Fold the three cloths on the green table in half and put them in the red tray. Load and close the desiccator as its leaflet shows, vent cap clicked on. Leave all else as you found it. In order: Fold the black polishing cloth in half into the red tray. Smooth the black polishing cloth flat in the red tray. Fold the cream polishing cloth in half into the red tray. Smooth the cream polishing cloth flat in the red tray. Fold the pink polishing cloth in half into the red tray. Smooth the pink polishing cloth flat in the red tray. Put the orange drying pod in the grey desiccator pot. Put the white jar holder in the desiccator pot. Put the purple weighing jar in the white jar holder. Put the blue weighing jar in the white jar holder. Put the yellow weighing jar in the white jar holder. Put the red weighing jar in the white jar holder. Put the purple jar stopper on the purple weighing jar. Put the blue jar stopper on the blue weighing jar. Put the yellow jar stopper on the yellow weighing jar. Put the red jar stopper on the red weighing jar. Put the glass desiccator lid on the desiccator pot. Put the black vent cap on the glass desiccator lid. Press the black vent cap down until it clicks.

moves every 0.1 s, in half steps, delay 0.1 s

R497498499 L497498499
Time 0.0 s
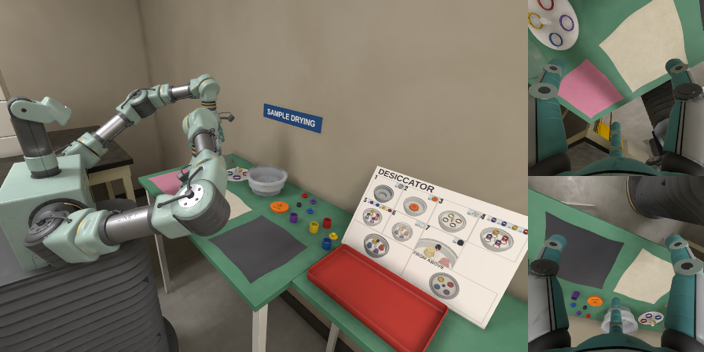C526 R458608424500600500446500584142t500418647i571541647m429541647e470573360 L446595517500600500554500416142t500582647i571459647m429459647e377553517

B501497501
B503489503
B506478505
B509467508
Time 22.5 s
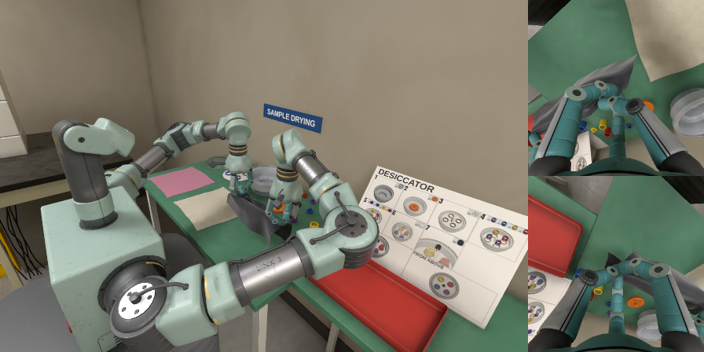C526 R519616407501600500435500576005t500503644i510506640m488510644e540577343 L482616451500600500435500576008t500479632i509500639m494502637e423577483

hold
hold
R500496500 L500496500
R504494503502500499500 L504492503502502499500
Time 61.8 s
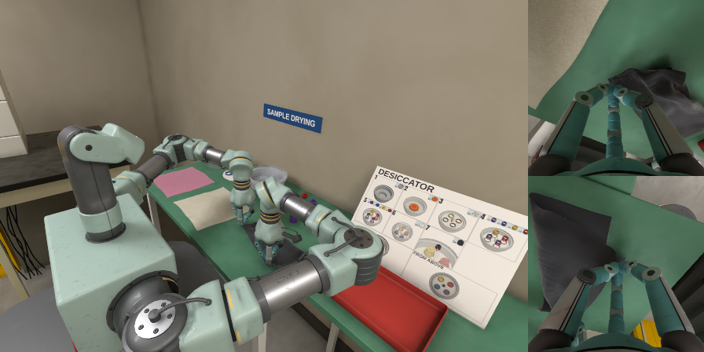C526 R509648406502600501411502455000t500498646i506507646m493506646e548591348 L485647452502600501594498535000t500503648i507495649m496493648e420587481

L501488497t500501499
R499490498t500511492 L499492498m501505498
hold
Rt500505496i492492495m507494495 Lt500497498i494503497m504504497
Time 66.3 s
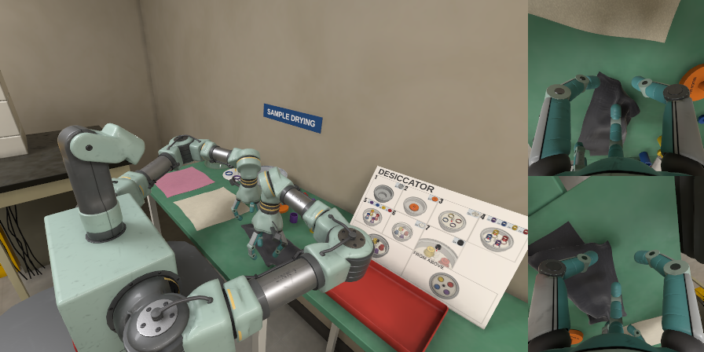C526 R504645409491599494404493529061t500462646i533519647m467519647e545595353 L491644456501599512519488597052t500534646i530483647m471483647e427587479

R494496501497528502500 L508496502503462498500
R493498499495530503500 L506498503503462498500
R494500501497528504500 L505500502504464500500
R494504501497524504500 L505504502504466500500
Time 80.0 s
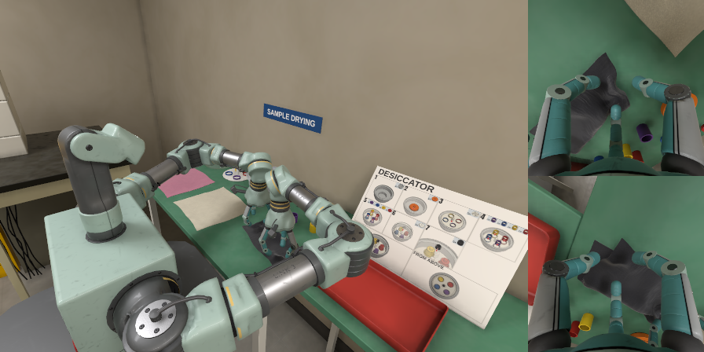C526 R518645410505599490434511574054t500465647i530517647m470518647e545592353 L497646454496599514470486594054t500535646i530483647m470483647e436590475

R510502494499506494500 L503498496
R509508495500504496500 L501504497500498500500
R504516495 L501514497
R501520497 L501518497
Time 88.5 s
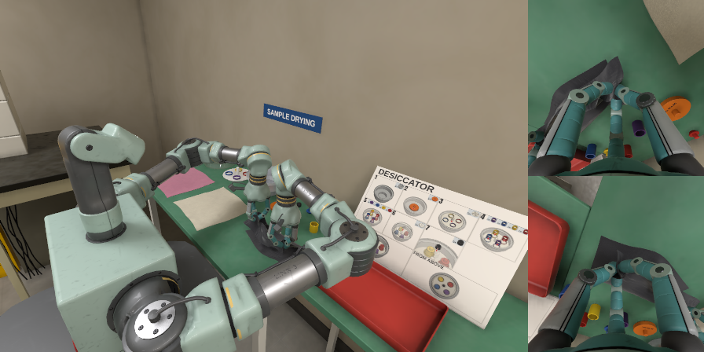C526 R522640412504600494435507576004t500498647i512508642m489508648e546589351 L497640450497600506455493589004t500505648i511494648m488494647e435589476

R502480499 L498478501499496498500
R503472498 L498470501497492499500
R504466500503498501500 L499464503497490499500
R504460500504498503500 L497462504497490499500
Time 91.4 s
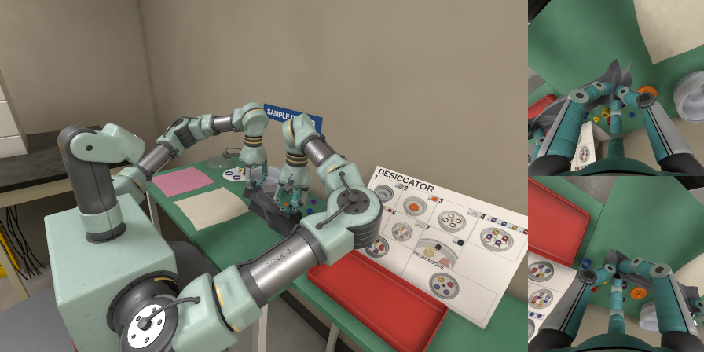C526 R525606412500600500435500576004t500498647i512508642m489508648e541567346 L493607451500600500436500577004t500505648i511494648m489494647e430569472

R497464495 L490468494500498500500
R497474495 L493476495
R500482496 L495486496
hold
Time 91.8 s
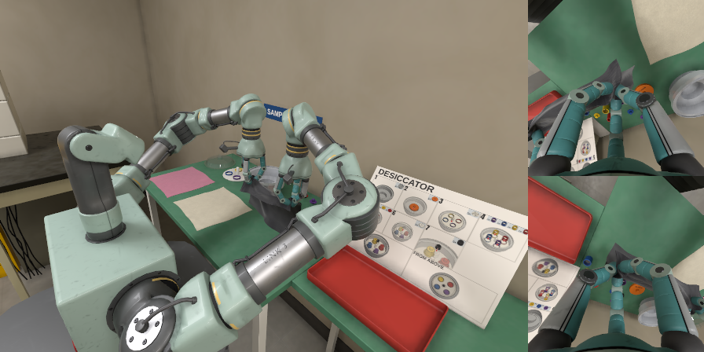C526 R524600411500600500435500576004t500498647i512508642m489509648e539562345 L492602450500600500435500576004t500505648i511494648m489494647e429565471

Rm518487489
L499496498
hold
hold
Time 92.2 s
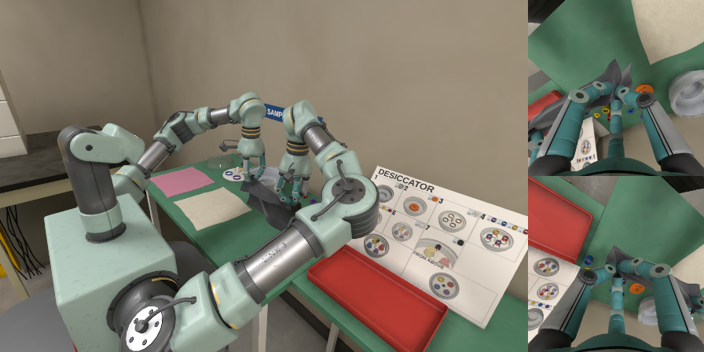C526 R524599411500600500435500576004t500498647i512508642m489509648e538561345 L492601450500600500435500576004t500505648i511494648m489494647e429565471

hold
B500496500
B500485500
R500498496 B499469501
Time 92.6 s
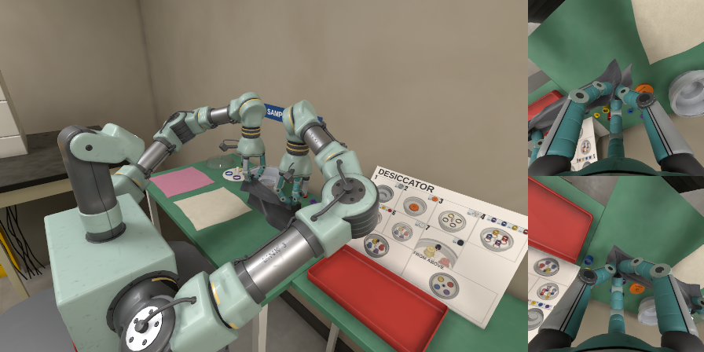C526 R524599411500600500435500576004t500498647i512508642m489509648e539561345 L492601450500600500435500576004t500505648i511494648m489494647e429565470

B499455501
B499444501
B499438501
B498437501
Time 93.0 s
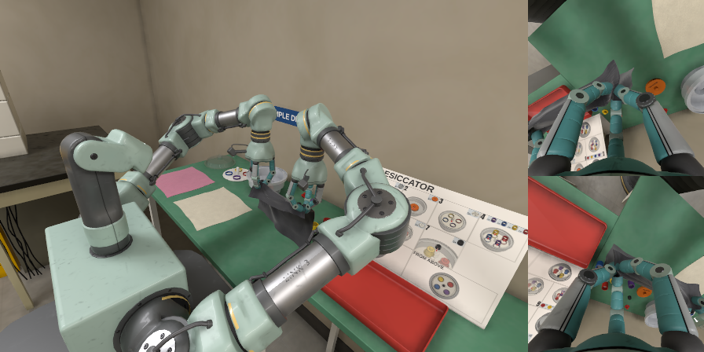C526 R534599398500600500435500576004t500498647i512508642m489509648e549561332 L502601438500600500435500576004t500505648i511494648m489494647e440564457

B498442501
B499450501
B500461501
B500475500
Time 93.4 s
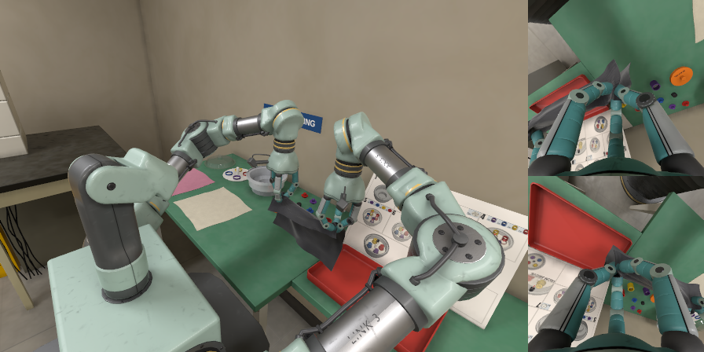C526 R550599379500600500435499576004t500498647i512508642m489509648e564561314 L517601418500600501435499576004t500505648i511494648m489494647e453565439

B500488500
B502489500
B506478500
B511462500
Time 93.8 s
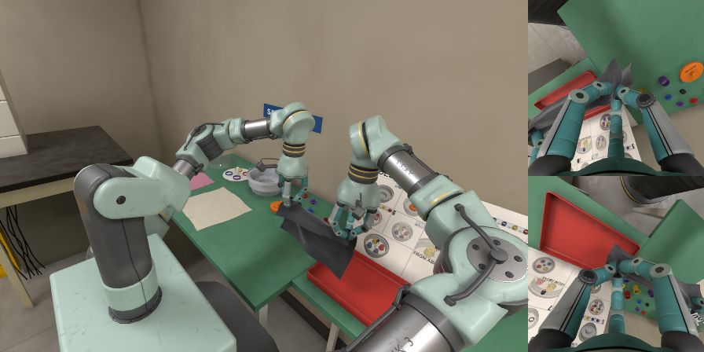C526 R554599374500600500435500576004t500498647i512508642m489509648e569561309 L522601414500600500435500576004t500505648i511494648m489494647e458565434

B515449500
B516442500
B516440500
B515445500
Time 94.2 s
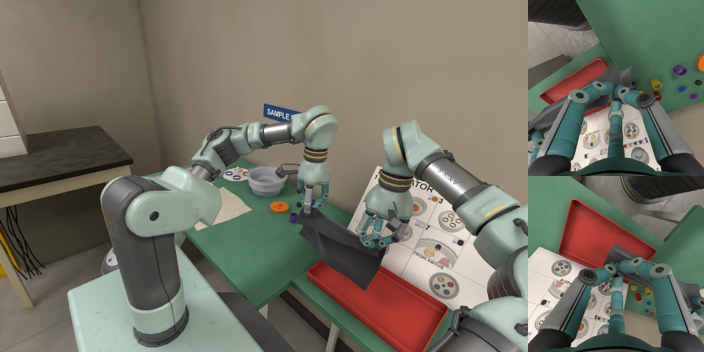C526 R571599363500600500435500576004t500498647i512508642m489509648e586562297 L539601402500600500435500576004t500505648i511494648m489494647e476564422

B513454501
B510468500
B505483500
hold
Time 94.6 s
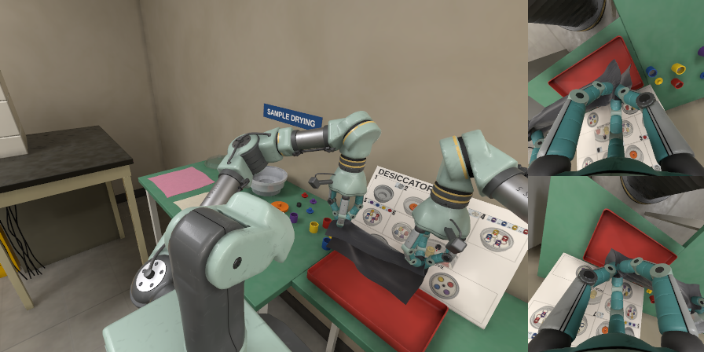C526 R588599352500600500434499575004t500498647i512508642m489509648e602561287 L555601391500600501434499575004t500505648i511494648m489494647e491565412

hold
hold
hold
hold
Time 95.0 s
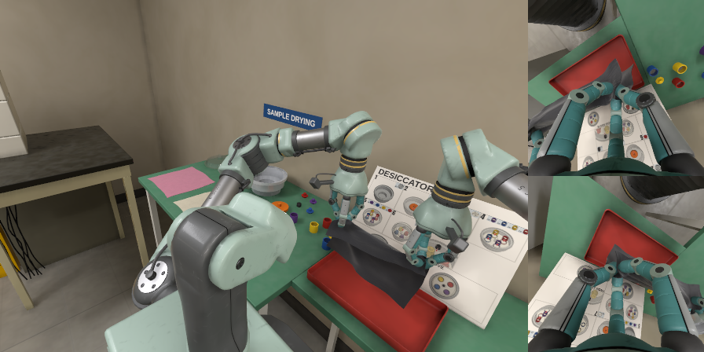C526 R587599352500600500434500575004t500498647i512508642m489509648e603561286 L555601392500600500434500575004t500505648i511494648m489494647e492565411

hold
hold
hold
hold
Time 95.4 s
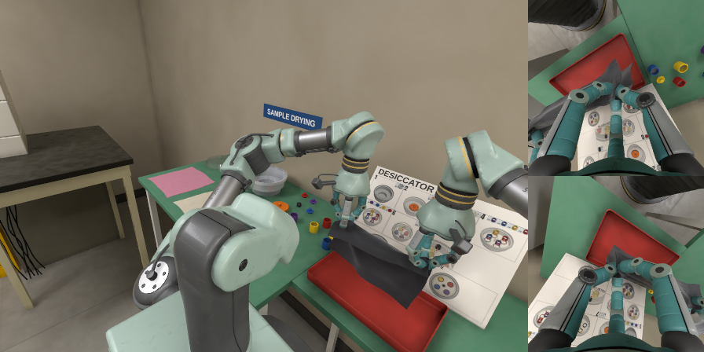C526 R589599352500600500435500576004t500498647i512508642m489509648e603561286 L556601391500600500435500576004t500505648i511494648m489494647e492565411

hold
hold
hold
hold
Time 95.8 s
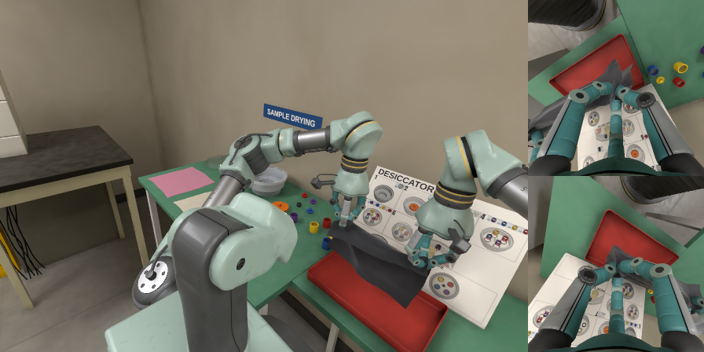C526 R588599352500600500435500576004t500498647i512508642m489509648e603561286 L556601391500600500434500576004t500505648i511494648m489494647e492565411

hold
hold
hold
hold
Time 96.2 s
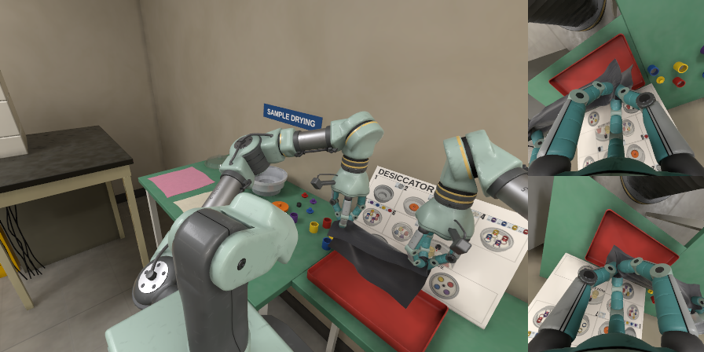C526 R588599352500600500435500576004t500498647i512508642m489509648e603561286 L556601391500600500434500576004t500505648i511494648m489494647e492565411

R498500497 L498500497
R496502493 L496504493
R492506491 L491510489
R489510485 L487516484
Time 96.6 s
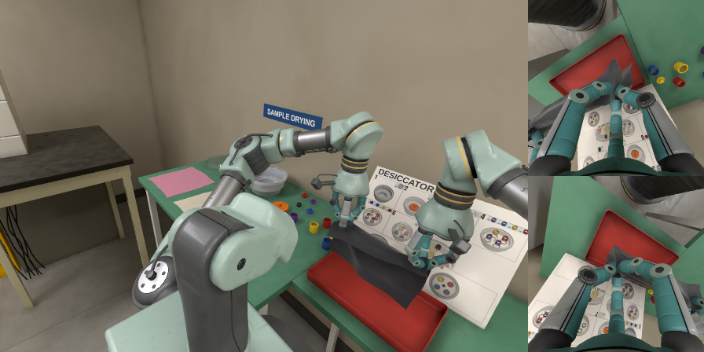C526 R588599351500600500435500576004t500498647i512508642m489509648e603562286 L556601391500600500434500576004t500505648i511494648m489494647e492565411

R485514481 L484524479
R482518476 L482530476
R481520474 L480534472
R480522472 L479534471
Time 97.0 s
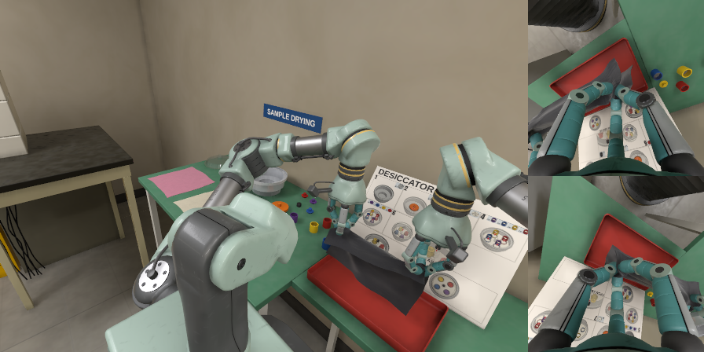C526 R586602349500600500435500576004t500498647i512508642m489509648e605564284 L553605388500600500434500576004t500505648i511494648m489494647e491568413

R479522475 L479534471
R480522477 L478534473
R485524481 L484534479
R490526487 L490532487498502501500
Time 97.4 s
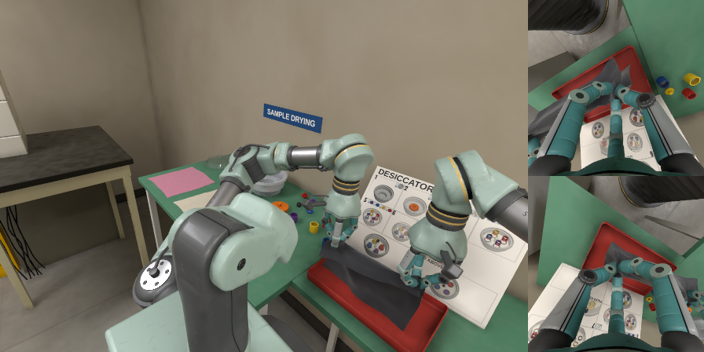C526 R582606345500600500435500576004t500498647i512508642m489509648e608567282 L550612383500600501434500576004t500505648i511494648m489494647e491574415

R497524495 L497530495
R503524501 L503526501
R510522506 L508522507
R515518510 L513518511
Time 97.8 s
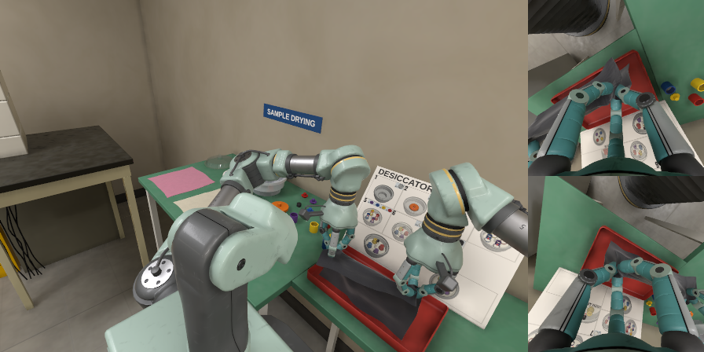C526 R582611344500600500435500576004t500498647i512508642m489509648e609571282 L549618382500600500435500576004t500505648i511494648m489494647e491578417

R519512514 L518512515
R521508518 L521508518
R521506518 L522506520
R522506520 L522506520
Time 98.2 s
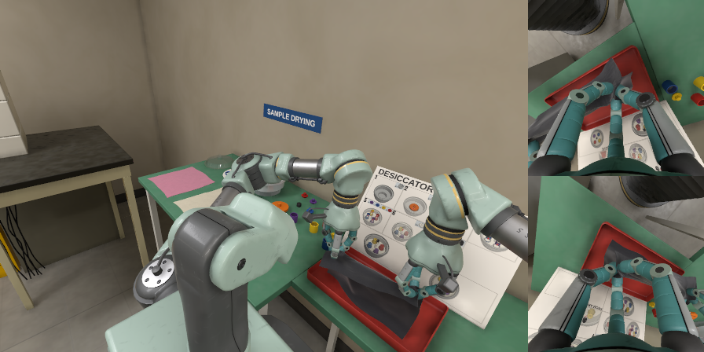C526 R585614346500600500435500576004t500498647i512508642m489509648e610573283 L552621384500600500435500576004t500505648i511494648m489494647e492580417

R522510520 L522510520
R522514520 L522514520
R522518520 L522518520
R522522520 L522522520
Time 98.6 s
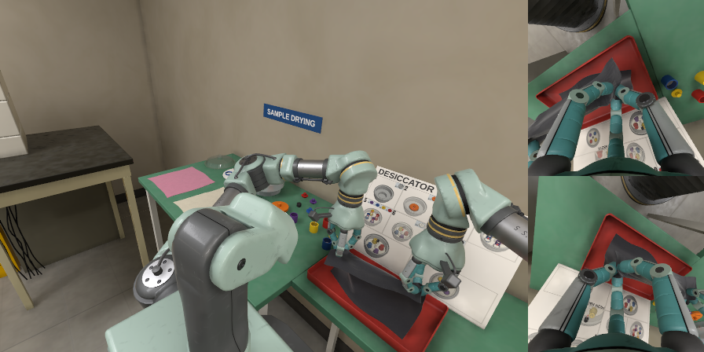C526 R589616350500600500435500576004t500498647i512508642m489509648e609574285 L556623388500600500435500576004t500505648i511494648m489494647e494581416

R522524520 L522524520
R521524518 L522524520
R521524518 L522524520
R521522518 L521524518
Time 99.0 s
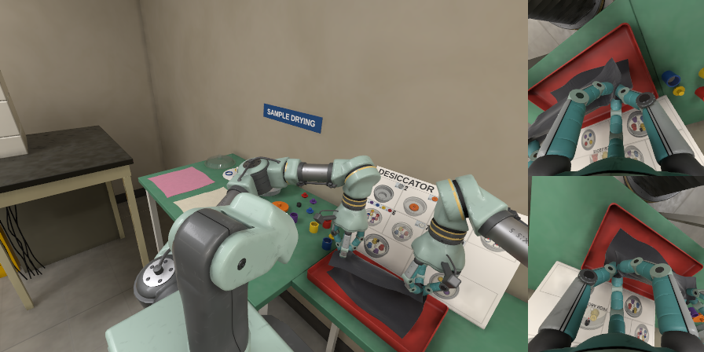C526 R594621354500600500435500576004t500498647i512508642m489509648e609576287 L561627392500600500435500576004t500505648i511494648m489494647e496583416

R522524520 L520524519
R522524520 L521522518
R522524520 L522524520
R523524517 L522524520
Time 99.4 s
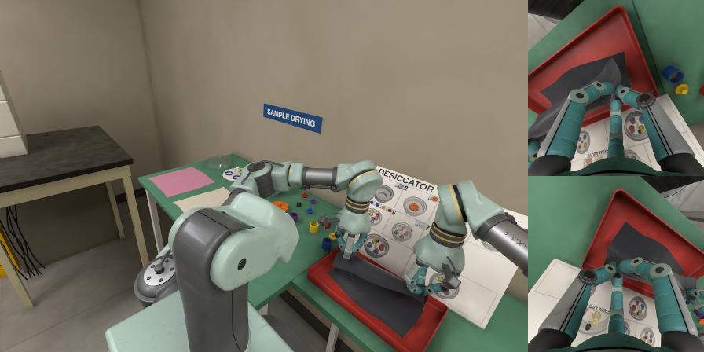C526 R598625358500600500435500576004t500498647i512508642m489509648e609579289 L565632396500600499435500576004t500505648i511494648m489494647e499586415

R523524517 L522524520
R521524518 L522522520
R521522518 L521524518
R522522520 L520524519
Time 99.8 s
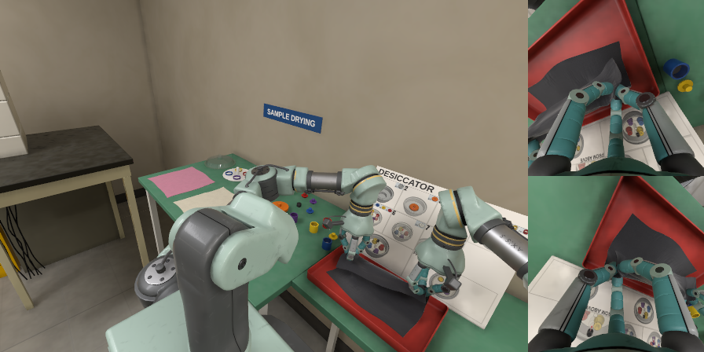C526 R602630361500600500435500576004t500498647i512508642m489509648e609582292 L570637399500600500435500576004t500505648i511494648m489494647e501588414

R522524520 L520524519
R521524518 L521522521
R518520515 L519520517
R516516512 L516516512
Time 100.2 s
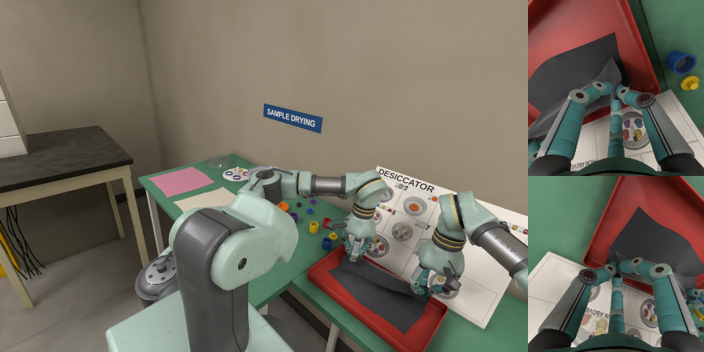C526 R606635365500600500435500576004t500498647i512508642m489509648e608585295 L574642403500600499435500576004t500505648i511494648m489494647e504591413

R511510508 L511510508
R506506503 L505506504
hold
hold
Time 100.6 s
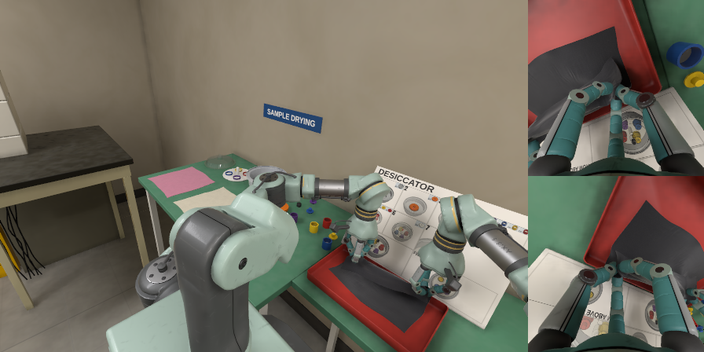C526 R609638367500600500435500576004t500498647i512508642m489509648e607586296 L576644405500600500435500576004t500505648i511494648m489494647e506592412

hold
R495494496 L498494497
R492490493 L494490494
R487480489 L489482488
R481472483 L481474483
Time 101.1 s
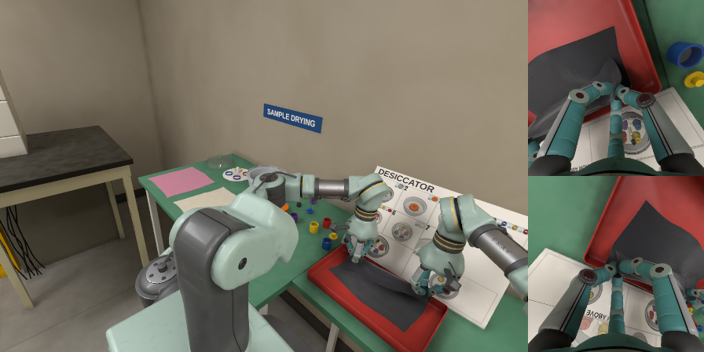C526 R609637367500600500435500576004t500498647i512508642m489509648e607586296 L576644405500600500435500576004t500505648i511494648m489494647e506592412

R473460476499502498500 L475464475
R467454470 L470458471
R464448468 L468454467
R463448466 L468454467
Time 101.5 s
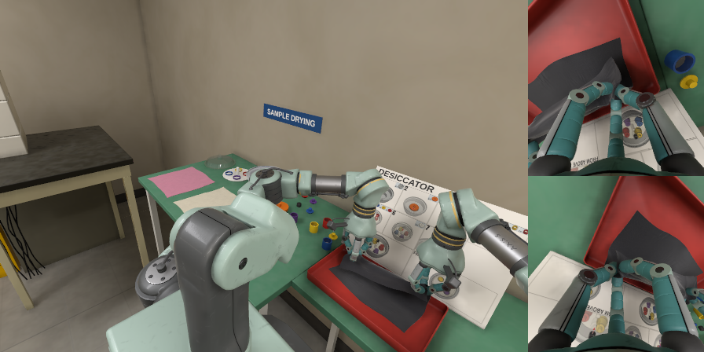C526 R605632363501600500435501576004t500498647i512508642m489509648e608582294 L572639402500600500435500576004t500505648i511494648m489494647e503589413

R464448468 L468454467
R465448467 L466454468502498499500
R464448468 L466454468
R464448468 L466454468
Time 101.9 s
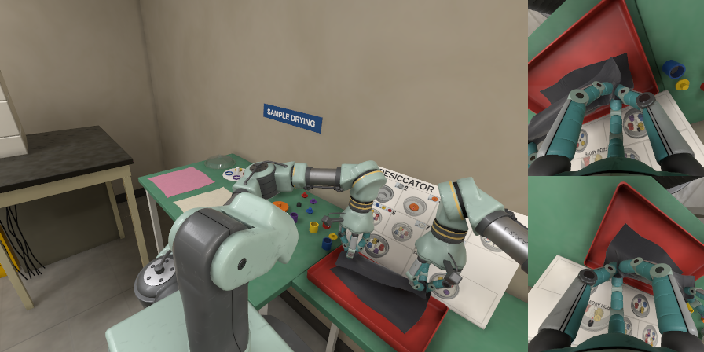C526 R599623358501600500435501576004t500498647i512508642m489509648e608577289 L567631396500600500435500576004t500505648i511494648m489494647e500585414

R462452469 L465456467
R464458468 L461464462
R463466466 L456474458
R463472466 L452482456
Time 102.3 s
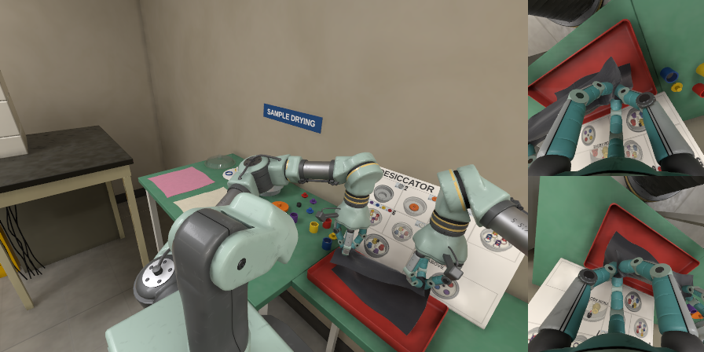C526 R592614353501600500435501576004t500498647i512508642m489509648e608571286 L561624391501600501435500576004t500505648i511494648m489494647e496580415

R464478468 L450486455
R465482469 L450488455
R470488471 L454496459
R476498477 L464506468e495520507
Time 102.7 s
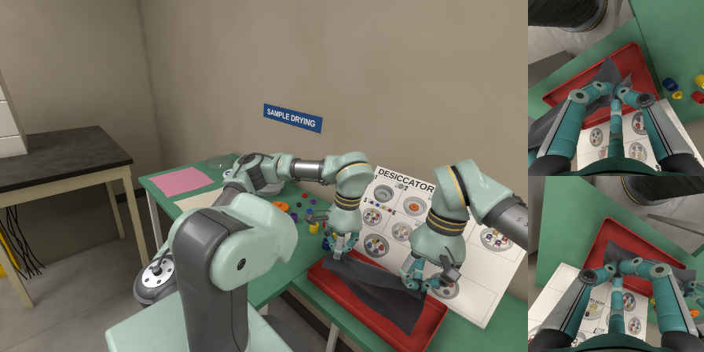C526 R586610347501600500435501576004t500498647i512508642m489509648e608569283 L552621383501600501435500576004t500505648i511494648m489494647e493580416

R485508485e507520501 L479516479
R494516494e507524505 L493522492
R504520503 L504522503
R508518507 L508520507
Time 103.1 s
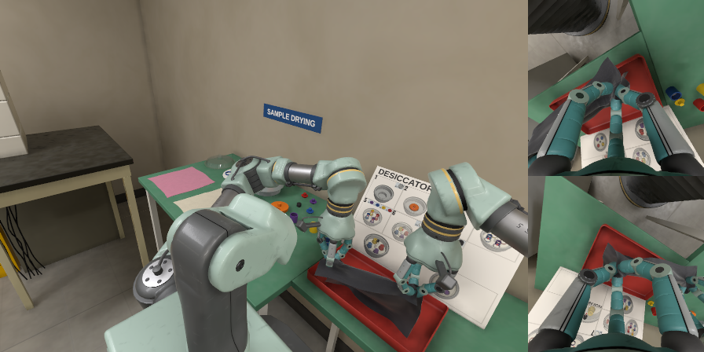C526 R582611344501600500435501576004t500498647i512508642m489509648e609571283 L547624379501600501435500576004t500505648i511494648m489494647e492583418

R512514509 L514516513
R516510512 L518512515
R518506515 L520508519
R519506517 L522506520
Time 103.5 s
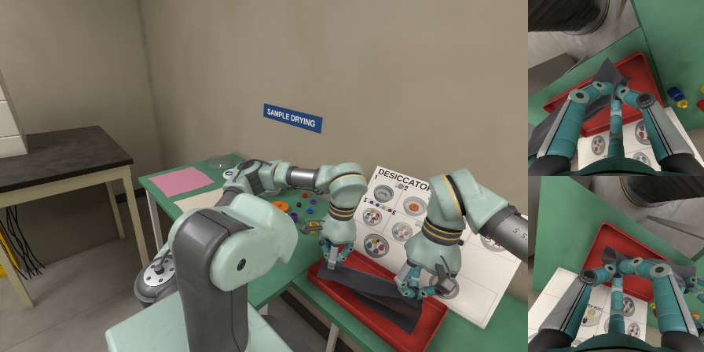C526 R585615346501600500435501576004t500498647i512508642m489509648e610573283 L550627381500600501435500576004t500505648i511494648m489494647e493585418

R520510516 L522510520
R521514518 L522514520
R523518517 L522518520500500500500
R522522520 L522518520
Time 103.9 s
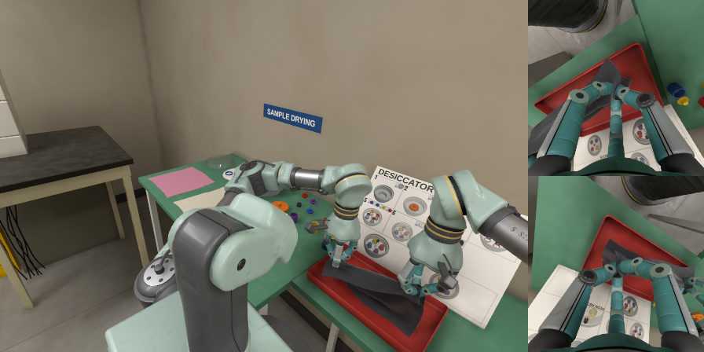C526 R589617350500600499435501576004t500498647i512508642m489509648e609574285 L554629385500600500435500576004t500505648i511494648m489494647e494586417

R522524520 L522520520
R522524520 L522520520
R521522518 L521520518
R521522518 L521520518
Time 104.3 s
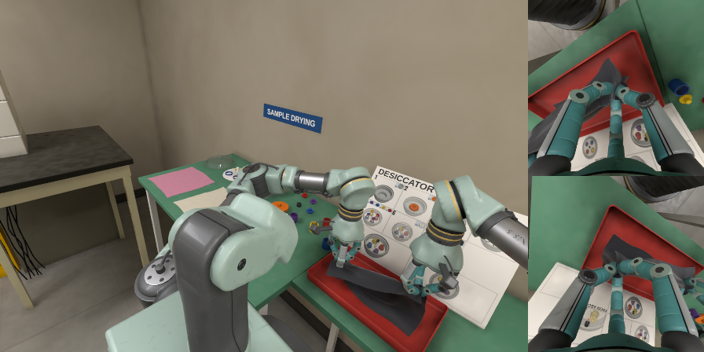C526 R593621353500600499435501576004t500498647i512508642m489509648e609577287 L559633389500600500435500576004t500505648i511494648m489494647e496588417

R521524518 L521522518
R523524517 L522522520
R524524519 L521522521
R522524520 L521520521
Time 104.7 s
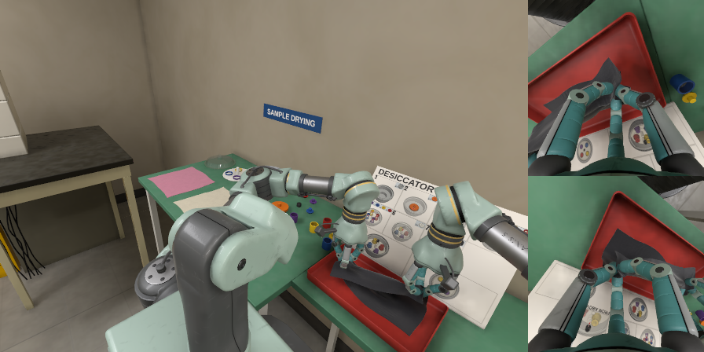C526 R597626357500600499435501576004t500498647i512508642m489509648e609580289 L563637392500600500435500576004t500505648i511494648m489494647e498590416

R521524518 L521520518
R521524518 L521520518
R521522518 L521522518
R521522518 L521522518
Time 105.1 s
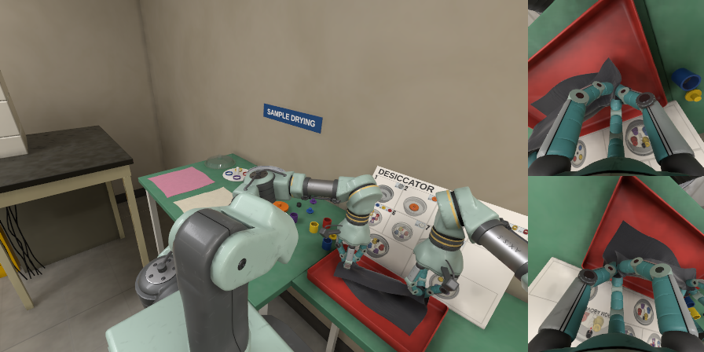C526 R602631361500600499435501576004t500498647i512508642m489509648e609582292 L567642396500600500435500576004t500505648i511494648m489494647e500592416

R521522518 L521520518
R521524518 L521520518
R520520516 L519518517
R516516512 L514514513
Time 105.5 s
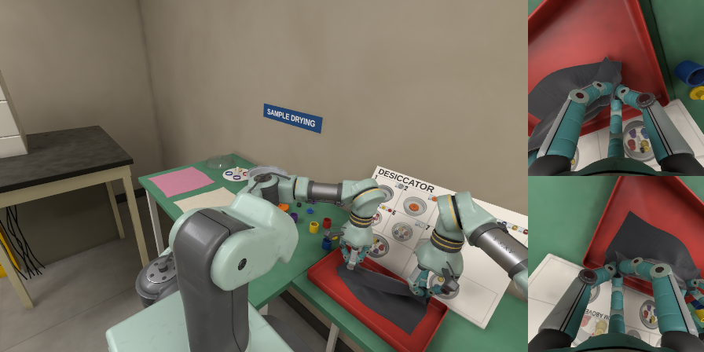C526 R606635364500600499435501576004t500498647i512508642m489509648e608585294 L571646399500600500435500576004t500505648i511494648m489494647e503594414

R511510508 L509508509
R505506504 L505504504
hold
L500498500
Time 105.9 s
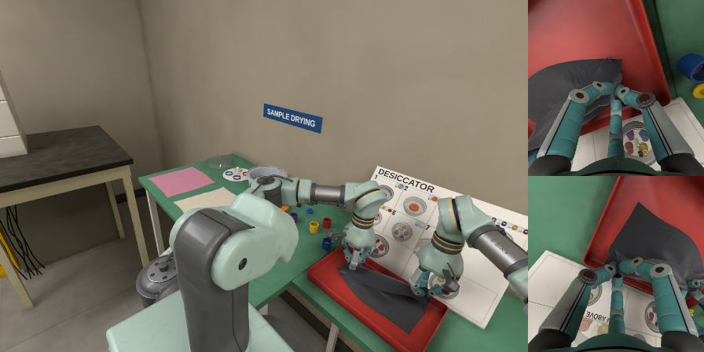C526 R608638366500600500435501576004t500498647i512508642m489509648e608587296 L574648401500600500435500576004t500505648i511494648m489494647e504596414

hold
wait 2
R497492495 L496494497
R494488494 L494488494
R490478490 L491478491
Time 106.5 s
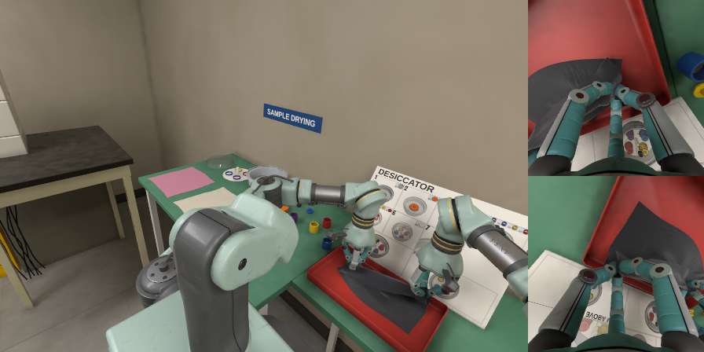C526 R608638366501600500435501576004t500498647i512508642m489509648e607587296 L574648402500600500435500576004t500505648i511494648m489494647e504596414

R483470486 L487468489
R478456480 L482456485
R475448475 L479448482
R471440473 L477442479
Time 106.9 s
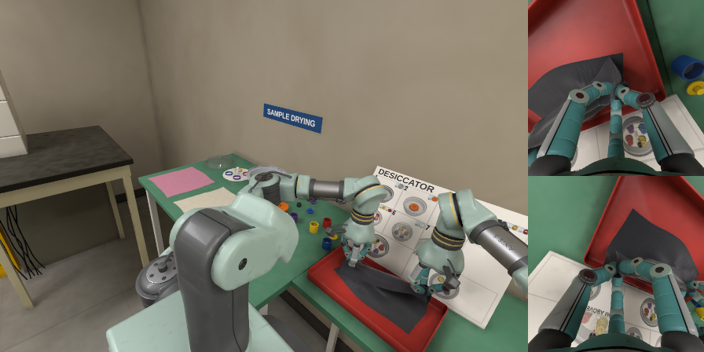C526 R605632364501600500435501576004t500498647i512508642m489509648e608584295 L572643400500600500435500576004t500505648i511494648m489494647e503593414

R471442473501500502500 L477440479
R472440474 L477440479
R473440476 L478440480
R476438477 L482438485
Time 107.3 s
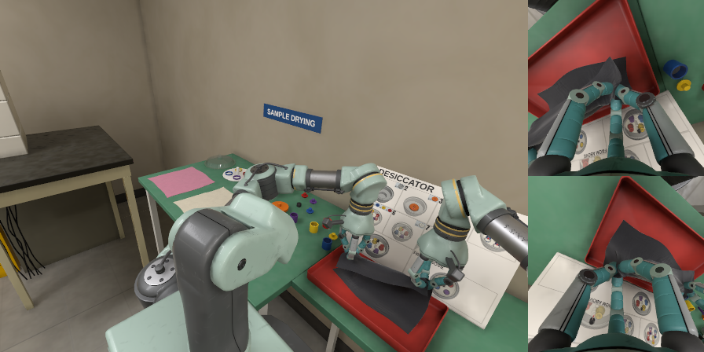C526 R601622360500600500435500576004t500498647i512508642m489509648e608577291 L568632397501600501435500576004t500505648i511494648m489494647e501586414

R479436482 L487438489
R486434487 L495436496
R494432494 L503438501
R498440497 L507444505498502501500
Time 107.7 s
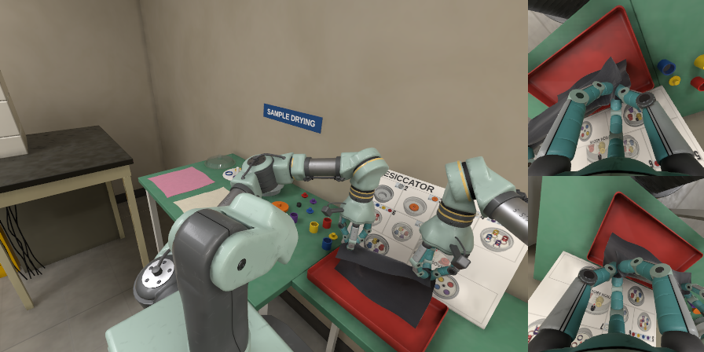C526 R597611357500600500435500576004t500498647i512508642m489509648e606570289 L566622395500600500435500576004t500505648i511494648m489494647e499579413

R502450499 L507456505
R500466500 L505468504500500500500
R500476500 L502480503
L500488500
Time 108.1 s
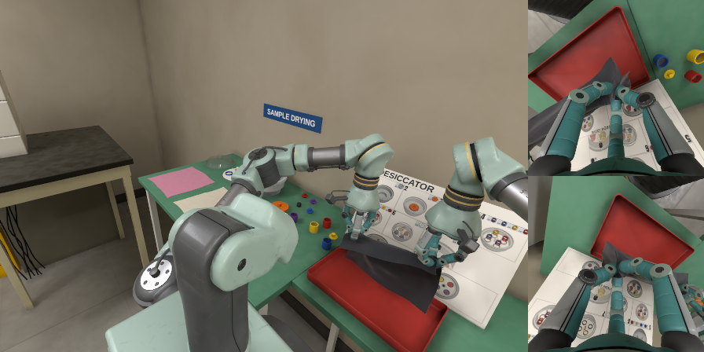C526 R598603357500600500435500576004t500498647i512508642m489509648e603564289 L567614396500600500435500576004t500505648i511494648m489494647e500573410

hold
hold
hold
hold
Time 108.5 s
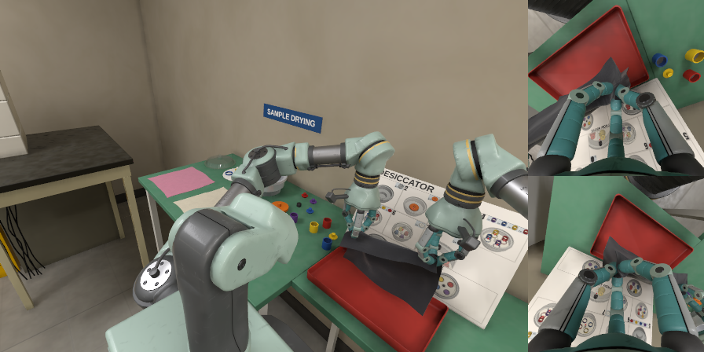C526 R598602357500600500435500576004t500498647i512508642m489509648e602563290 L567614396500600500435500576004t500505648i511494648m489494647e500572410

hold
B499503500
B497513500
B493527500
